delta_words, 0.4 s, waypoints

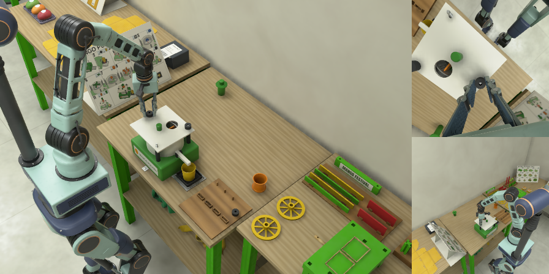R -237 1287 1377, 0 100 1, -99 0 -11, 26. Base. Camera 2264, 0 72 69, 100 0 0

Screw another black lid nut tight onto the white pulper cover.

R right 1 cw 31 open 10 B500500500
